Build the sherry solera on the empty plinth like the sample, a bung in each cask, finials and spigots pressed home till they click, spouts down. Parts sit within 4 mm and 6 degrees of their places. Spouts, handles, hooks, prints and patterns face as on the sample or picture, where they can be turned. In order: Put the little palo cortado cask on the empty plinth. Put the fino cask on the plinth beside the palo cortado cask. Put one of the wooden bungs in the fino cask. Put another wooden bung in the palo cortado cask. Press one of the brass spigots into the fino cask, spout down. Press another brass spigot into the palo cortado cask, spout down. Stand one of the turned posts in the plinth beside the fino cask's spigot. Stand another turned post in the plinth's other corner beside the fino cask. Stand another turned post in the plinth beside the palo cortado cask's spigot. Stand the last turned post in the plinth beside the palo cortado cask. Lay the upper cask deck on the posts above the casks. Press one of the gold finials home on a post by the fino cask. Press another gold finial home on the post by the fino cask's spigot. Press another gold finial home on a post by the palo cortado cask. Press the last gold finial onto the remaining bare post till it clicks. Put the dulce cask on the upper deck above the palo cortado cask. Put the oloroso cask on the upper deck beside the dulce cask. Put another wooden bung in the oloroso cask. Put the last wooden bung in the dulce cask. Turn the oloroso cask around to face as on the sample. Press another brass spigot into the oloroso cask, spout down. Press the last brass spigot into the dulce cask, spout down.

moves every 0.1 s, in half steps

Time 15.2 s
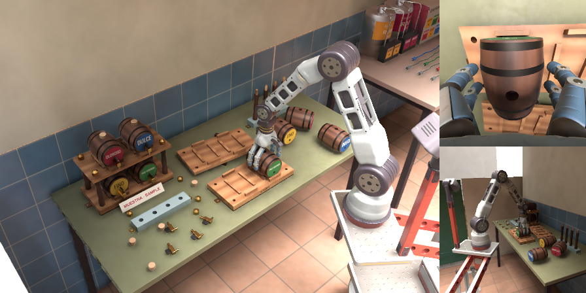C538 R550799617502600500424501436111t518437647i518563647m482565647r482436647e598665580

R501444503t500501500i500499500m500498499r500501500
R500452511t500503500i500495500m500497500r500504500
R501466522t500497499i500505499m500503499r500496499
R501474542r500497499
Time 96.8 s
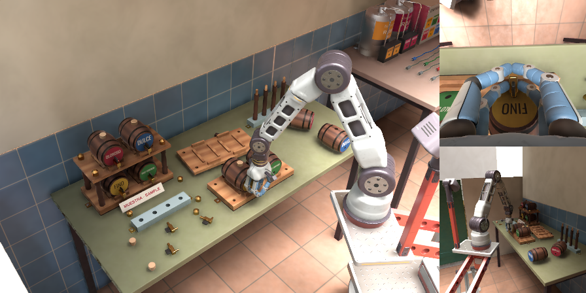C538 R542807576501600499423501436000t518494643i518505643m482514647r482488646e590665563

Rt500521488i500471480m500462476r500538476
Rt500513493i500480488m500471484r500529484
Rt500506497i500489495m500480491r500520491
Rt500499500i500499500m500489496r500511496
Rt500495501i500505502m500495498r500505498
R496500505m500494498
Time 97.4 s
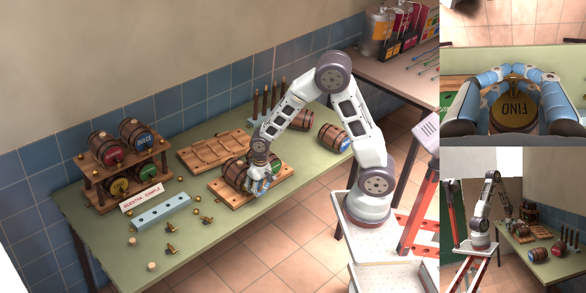C538 R541807576501600499423501436000t518491644i518507644m482515647r482487647e590665563

R491500509i500503501
R490500513t500510496i500487494m500479491r500521491
R490500513t500521489i500472482m500466480r500534480
R490500513t500524486i500468477m500460474r500540473
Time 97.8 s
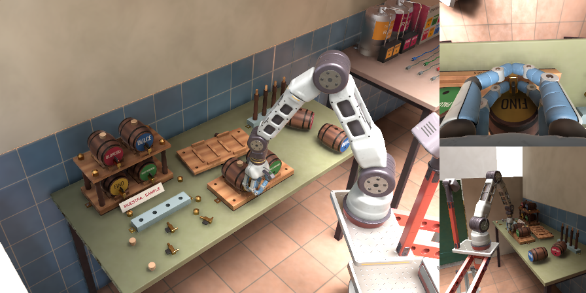C538 R540807578501600499423501436000t518494643i518504643m482514646r482488646e589666564

R490500513t500516491i500477485m500467481r500532481
R489500515t500509495i500486492m500476488r500524488
R485500518t500501499i500495498m500485494r500514494
R485500518t500495502i500505503m500494499r500505499
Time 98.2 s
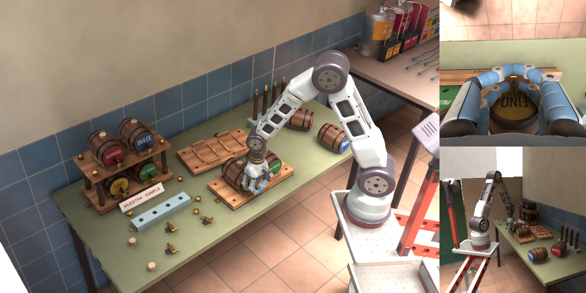C538 R539807579502600499423501436000t518493643i518505643m482515647r482488646e588666564

R487500514i500505502m500494498
R494500504m500493498
R498500499t500509495i500487493m500478490r500519491
R502500496t500521488i500472482m500465480r500532480
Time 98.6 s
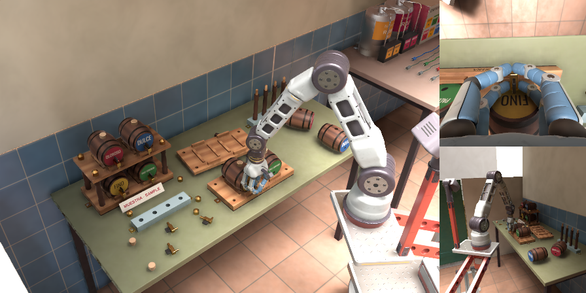C538 R539807580501600499423501436000t518493643i518505643m482515647r482489646e588666564

R505500494t500523485i500468477m500459473r500539473
Rt500516491i500478486m500466481r500532481
Rt500508495i500486493m500475488r500523488
Rt501501499i500496499m500484494r500514494
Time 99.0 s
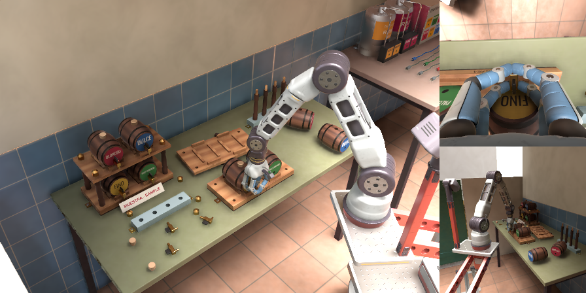C538 R539807579501600499423501436000t518494642i518505643m482515646r482489646e588666564

Rt500495502i500505503m500494498r500504499
Rt500496502i500505503
hold
Rt500511495i500486492m500478490r500521490
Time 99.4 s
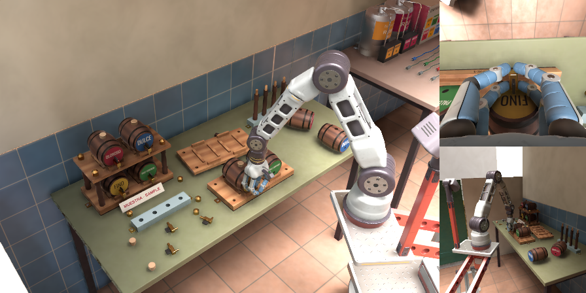C538 R539807579501600499423501436003t518490644i518509645m482515647r482487647e589666564

Rt500522488i500471480m500464479r500535479
Rt500523486i500468477m500459474r500539474
Rt500516490i500476484m500465479r500534479
Rt500509495i500485492m500474487r500525487
Rt500502498i500494497m500483493r500516493
Rt500496502i500504502m500493498r500506498
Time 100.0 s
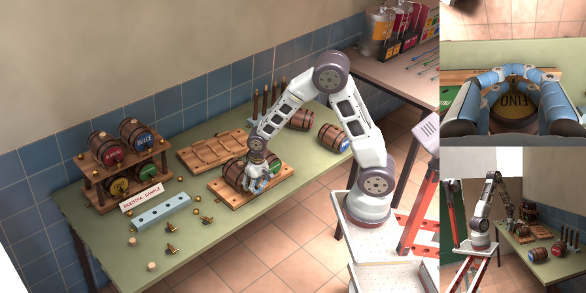C538 R539807579501600499423501436000t518494643i518505643m482514647r482488646e588666564

Rt500495502i500506503m500494498r500505498
Ri500505502
Rt500503499i500497499m500489496r500511496
Rt500502500i500497499m500491497r500508497
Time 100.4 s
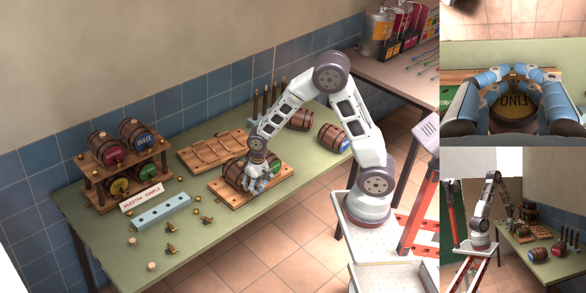C538 R539807579501600499423500436003t518490644i518509645m482515647r482487647e589666564

Rt500494501i500506501m500499498r500500498
Rt500485503i500516503m500506500r500492500
Rt500485502i500517502m500508500r500491500
Rt500492501i500511501m500508500r500491500
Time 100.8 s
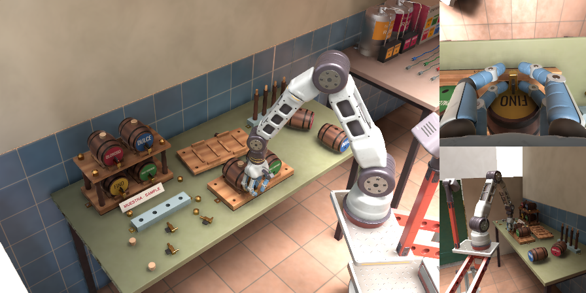C538 R539807579501600499423501436025t518479646i518520647m482519647r482482646e589666564

Ri500504500m500504500r500496500
Rm500501500
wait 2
R505484494t500497500i500503500m500503500r500496500
R510468487t500494500i500506500m500507500r500493500
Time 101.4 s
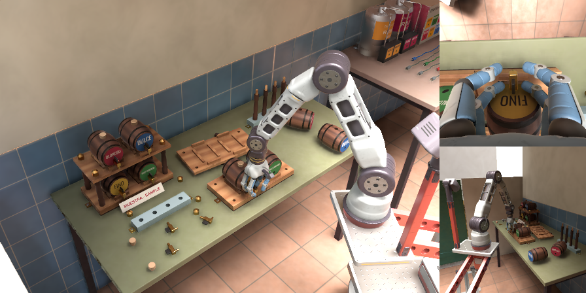C538 R539806578501600499423501436033t518476646i518524647m482523647r482477646e589666564

R514466478500502500500t500491500i500509500m500510500r500490500
R514478474500506500500t500490500i500511500m500511500r500489500
R513490457500512500500t500490500i500511500m500511500r500489500
R503500444500518500500m500508500r500492500
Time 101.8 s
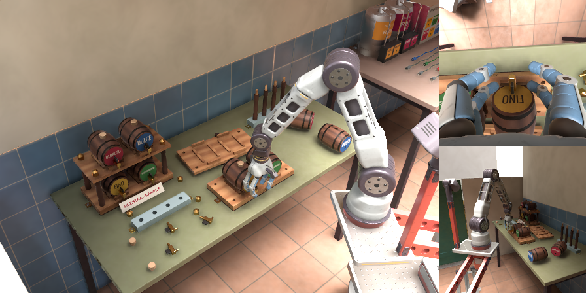C538 R542801573501600500420500440056t518464647i518536647m482535647r482465646e595662560

R480508432500526500500
R458510433500530500500
R439512437500536500500
R429512444500538500500
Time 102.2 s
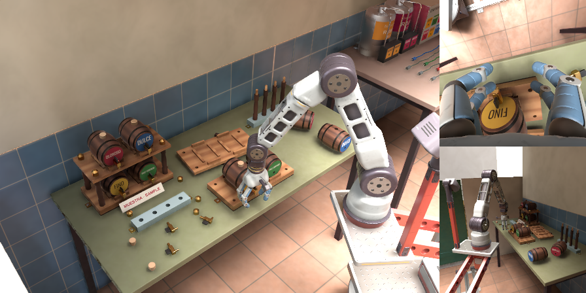C538 R535802560501600500410501457063t518461646i518539647m482540647r482460646e590664554

R425514448500540500500
R426512455500540500500
R427512458500542500500
R430510461499542502500
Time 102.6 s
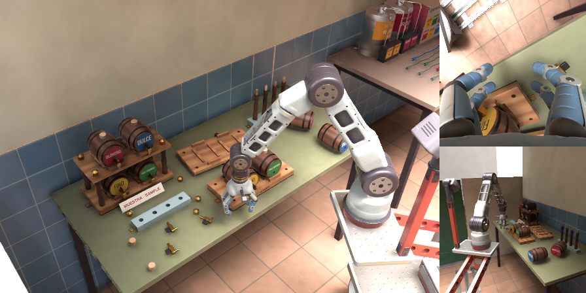C538 R520805551502600500401502484063t518461646i518540647m482540647r482460646e580670549

R430512460499540502500
R432510460499540502500
R432510460500540500500
R433510463500540500500
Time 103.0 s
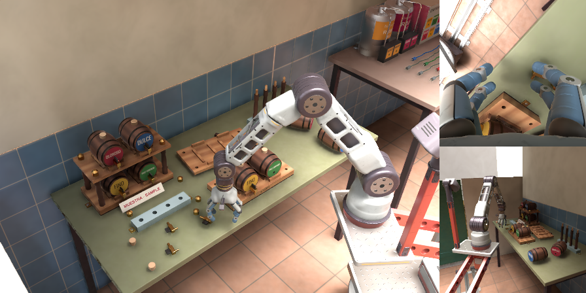C538 R506807543501600500401501513063t518461646i518540647m482540647r482460646e571677545

R431512462499540502500
R432512460499542502500
R432510460499540502500
R431510462502540501500
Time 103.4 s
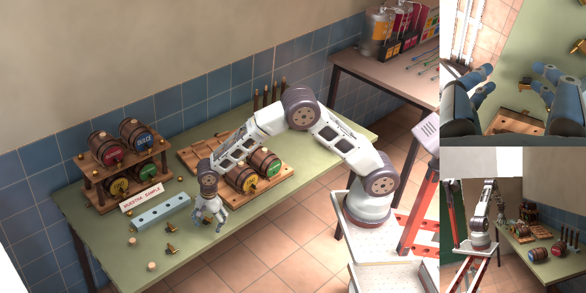C538 R492809535501600500408501540063t518461646i518540647m482540647r482460646e563685541

R430510461502540501500
R428514456500540500500
R423514456499540502500
R421514455499540502500
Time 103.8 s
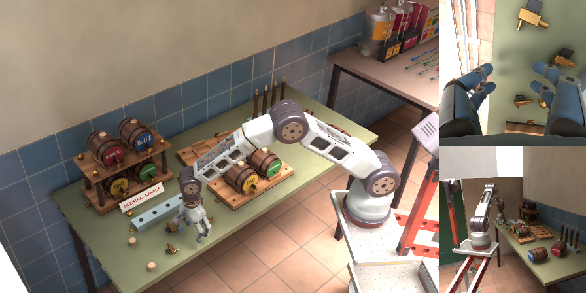C538 R478812527501600500423501564063t518461646i518540647m482540647r482460646e554696537

R421512455499538502500
R425512457499534502500
R432510460502528501500
R441510466502522501500
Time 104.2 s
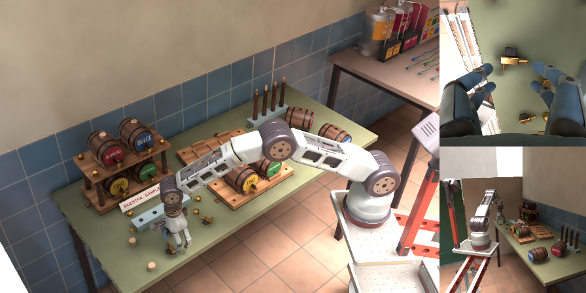C538 R462814518501600501441500581063t518461646i518540647m482540647r482460646e546711532

R454508475499516502500
R468506483499512502500
R484502491
hold
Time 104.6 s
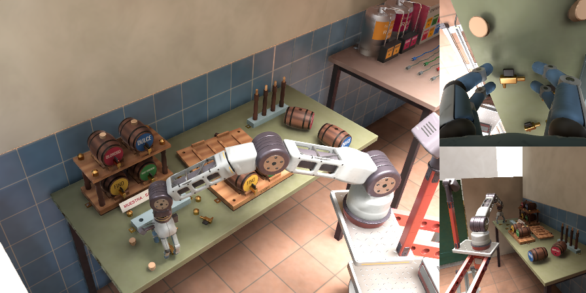C538 R455815514501600501448500586063t518461646i518540647m482540647r482460646e542721530

hold
hold
R500504500
R501510498
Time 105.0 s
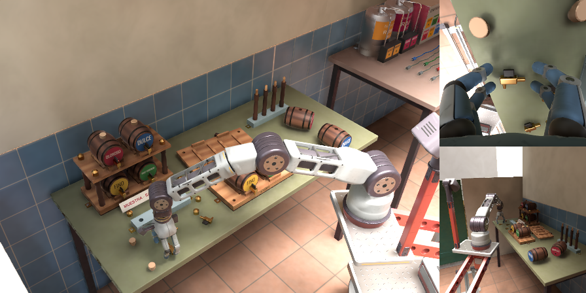C538 R455815514500600501448500586063t518461646i518540647m482540647r482460646e542721530

R503518499
R503520499
R500518500
R500514500
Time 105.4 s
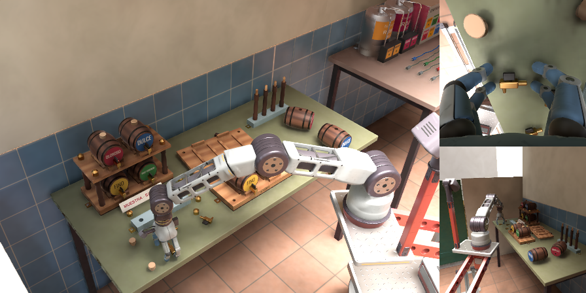C538 R455819514500600501448500586063t518461646i518540647m482540647r482460646e542722530

R500510500
R500508500
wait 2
Rt500502500i500498500m500498500r500502500
Rt500505500i500495500m500495500r500505500
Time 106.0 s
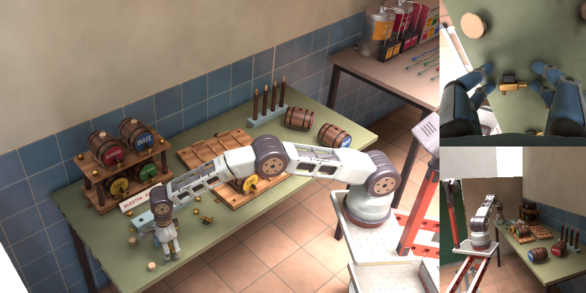C538 R455820514500600501448500586062t518461647i518539647m482539647r482461646e541723530

Rt500508500i500491500m500491500r500509500
Rt500505500i500495500m500495500r500505500
Rt500505500i500495500m500495500r500505500
Rt500504500i500495500m500495500r500505500
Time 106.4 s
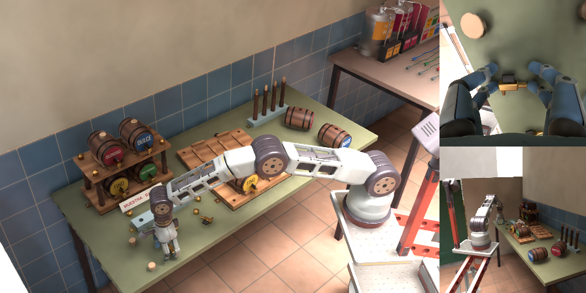C538 R455820514500600501448500586048t518469647i518533647m482533647r482466646e541723530

Rt501500500i500499500m500499500r500501500
Rt500502499i500495499m500494499r500506499
Rt500506498i500490497m500488497r500512497
Rt500511497i500484496m500482495r500518496
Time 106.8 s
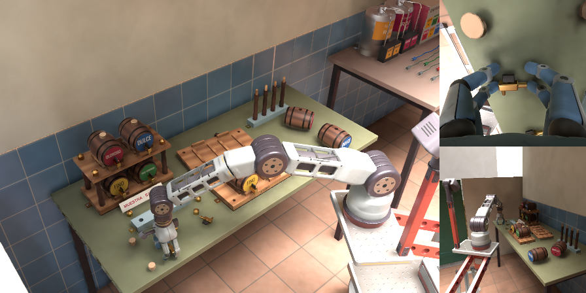C538 R455820514500600501448500586035t518474645i518525645m482532646r482468646e541723530

hold
Rt500504500i500494499m500484497r500516497
Rt500492503i500511504m500497501r500504501
Ri500513504m500496501
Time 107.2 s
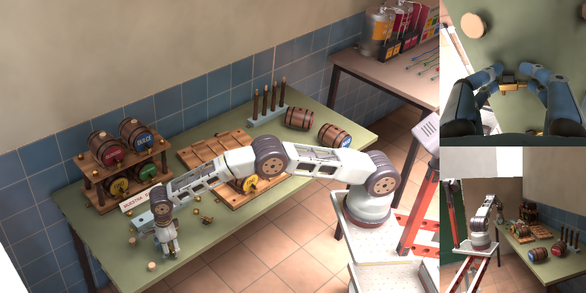C538 R455820514500600501448500586031t518475646i518522646m482532647r482468647e541723530

Rr500505500
Ri500504500m500494499r500506499
Rm500493499r500507500
Rr500507499
R500496504497498501500m500492499r500508499
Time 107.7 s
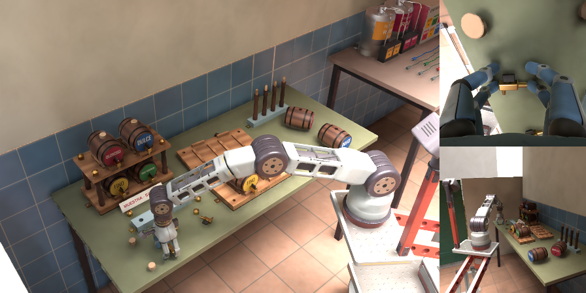C538 R455820514500600501448500585041t518471647i518529646m482533647r482468647e541723530

R500482513494498504500m500491499r500509499
R503468528490496508500m500490498
R502460543485494513500r500510498
R504462554479492517500m500489498
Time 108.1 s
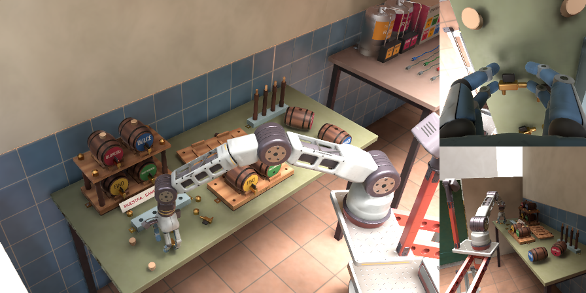C538 R456814520494600492445503584041t518471647i518529646m482532647r482468647e544715535

R503462561474490519500m500489498r500511498
R504462563472488523500m500488497r500512497
R506468564471486524500
R506474564471488526500m500487497r500513497
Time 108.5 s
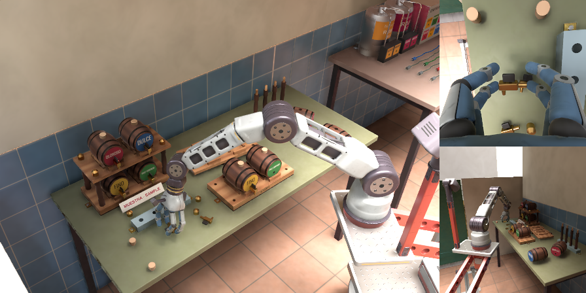C538 R457807532480594472437510577041t518471647i518529646m482532647r482468647e549702547

R506480564471488526500
R504484563472488527500m500486497r500514497
R504488563474488528500
R505492562474490528500m500485496r500515496
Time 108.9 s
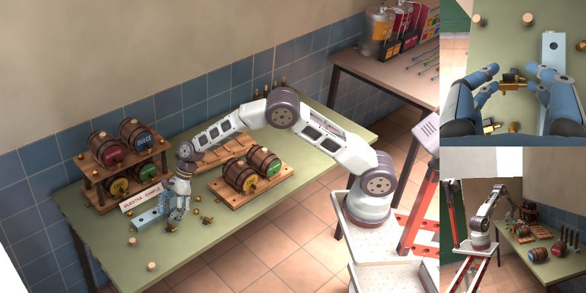C538 R457804544466582453430511570041t518471647i518529646m482532647r482468647e553698560

R507494562474490528500m500484496r500516496
R506498564473490530500
R505500566473490530500m500483496r500517496
R504500568475490530500
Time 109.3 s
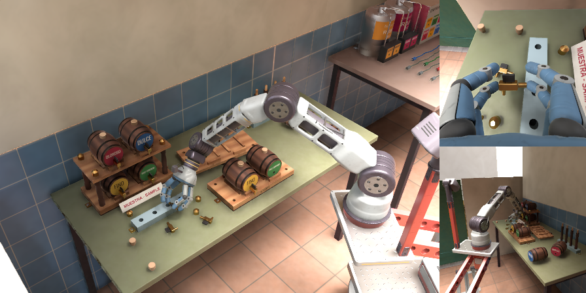C538 R458803556455564437423508564041t518471647i518529646m482532647r482468647e554700573

R504502568475492530500m500482496
R504502568478494529500r500518495
R505506566479494526500m500481495r500519495
R506504560483494523500
